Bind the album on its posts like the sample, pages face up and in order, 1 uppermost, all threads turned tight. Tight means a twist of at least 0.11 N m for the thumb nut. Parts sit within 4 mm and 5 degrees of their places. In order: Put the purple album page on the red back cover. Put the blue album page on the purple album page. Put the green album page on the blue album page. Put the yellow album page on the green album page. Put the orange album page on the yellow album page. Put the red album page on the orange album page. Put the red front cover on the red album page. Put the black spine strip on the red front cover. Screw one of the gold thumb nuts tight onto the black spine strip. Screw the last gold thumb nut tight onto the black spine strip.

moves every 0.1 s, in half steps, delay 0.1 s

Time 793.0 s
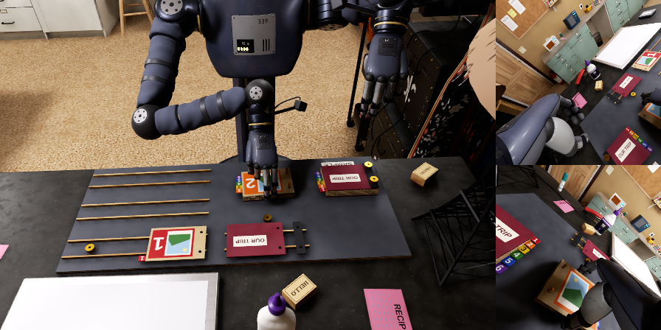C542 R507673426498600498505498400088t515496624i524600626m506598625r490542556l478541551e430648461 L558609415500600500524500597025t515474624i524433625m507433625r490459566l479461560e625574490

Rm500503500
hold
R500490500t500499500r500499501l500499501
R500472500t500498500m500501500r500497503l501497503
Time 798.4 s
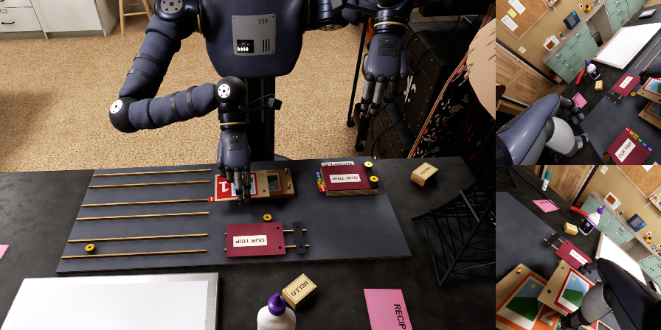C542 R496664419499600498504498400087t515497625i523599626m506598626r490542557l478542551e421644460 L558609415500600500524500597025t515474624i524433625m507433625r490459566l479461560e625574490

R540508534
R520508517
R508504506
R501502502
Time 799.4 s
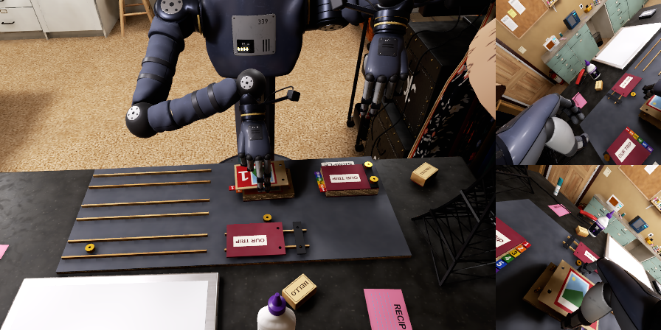C542 R503666426500600498505498400087t515497625i523599626m506598626r490542556l478542551e427646460 L558609415500600500524500597025t515474624i524433625m507433625r490459566l479461560e625574490

R517504501501500504500
R521504503500500506500
R518504503498500504500
R511506501
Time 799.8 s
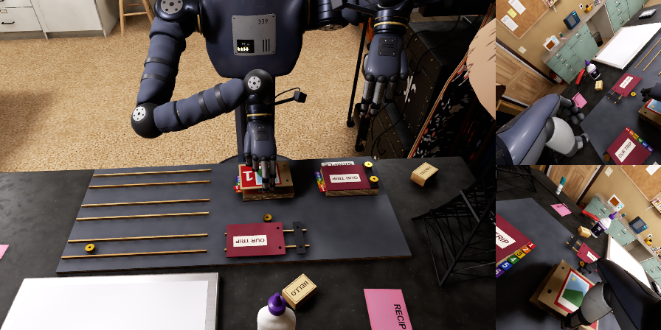C542 R507667426496600498505498400087t515497625i523599626m506598626r490542556l478542551e431646459 L558609415500600500524500597025t515474624i524433625m507433625r490459566l479461560e625574490

R503508500
R498508501
R498510501
R500512500
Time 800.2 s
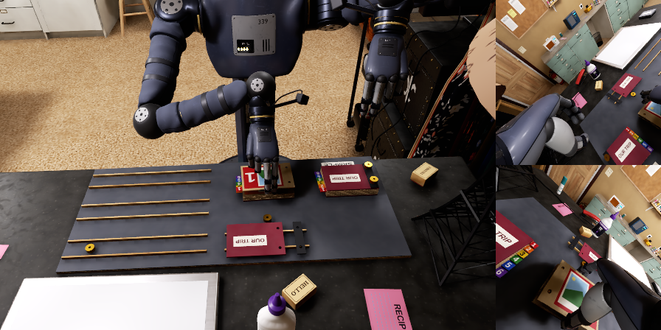C542 R508668426496600497505498400087t515497625i523599626m506598626r490542556l478542551e432646459 L558609415500600500524500597025t515474624i524433625m507433625r490459566l479461560e625574490

R499514498
R499514498
R498514501
R500510500
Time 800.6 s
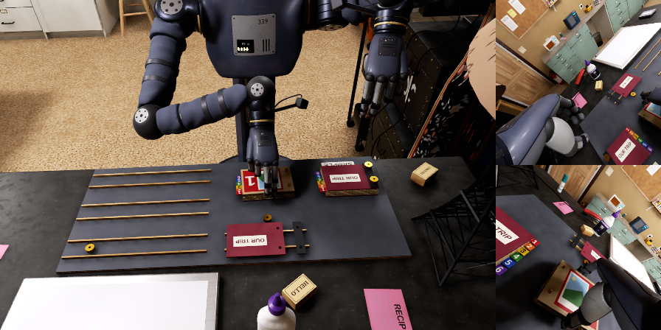C542 R507671426496600497505498400087t515497625i523599626m506598626r490542556l478542551e431648460 L558609415500600500524500597025t515474624i524433625m507433625r490459566l479461560e625574490

R502506499
R501502502
hold
hold
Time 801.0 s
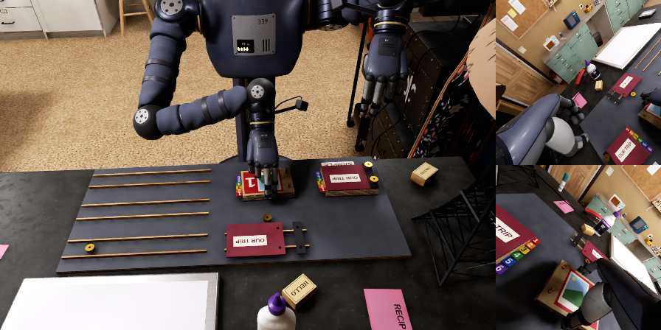C542 R508672426496600497505498400087t515497625i523599626m506598625r490542556l478542551e431648460 L558609415500600500524500597025t515474624i524433625m507433625r490459566l479461560e625574490

hold
Rt499509501i500495501r500501500
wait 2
Rt500504501i500498501m500497500
Rt501500500i500501500m500500501r500499500
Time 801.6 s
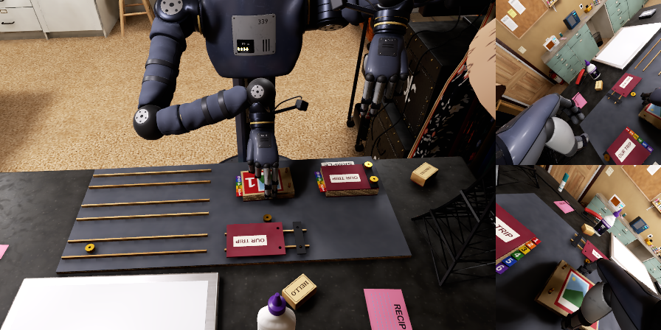C542 R508672426496600497505498400088t514496625i524599626m506598625r490543556l478542551e431648460 L558609415500600500524500597025t515474624i524433625m507433625r490459566l479461560e625574490

Rt500499500i500502500m500502500
Rt500498500i500502499m500502500
hold
Rm500501500
R500492500e500490494
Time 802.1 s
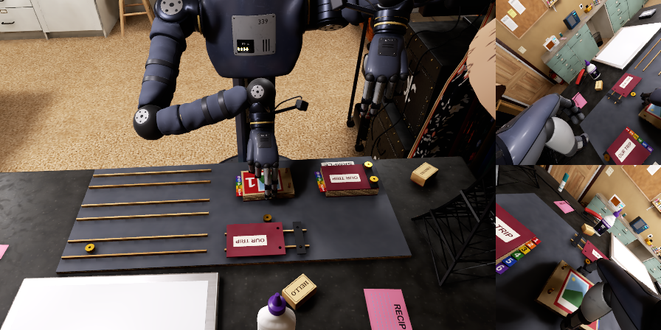C542 R508672426496600497505498400091t514494625i523599626m506600626r490542556l478542551e431648460 L558609415500600500524500597025t515474624i524433625m507433625r490459566l479461560e625574490

R500474500i500503499
R498456494i500504499
R496444485t500499500i500504499m500502500r500499502l500499502
R492452462t501498499i500502499r500499504l500499503
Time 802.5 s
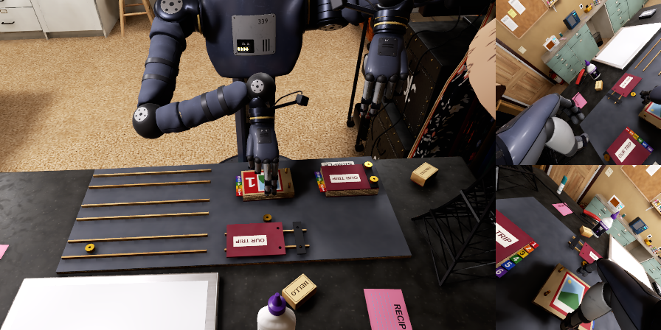C542 R507666425496600497505498400092t514494625i523600626m506601626r490542556l478542551e432644458 L558609415500600500524500597025t515474624i524433625m507433625r490459566l479461560e625574490

R486476428502502499500i500501500l501498506
R479494405r500499506l500499504
R477500399500502497500e489476491
R477502399497502497500i500501500r500500504l500500502e494476490
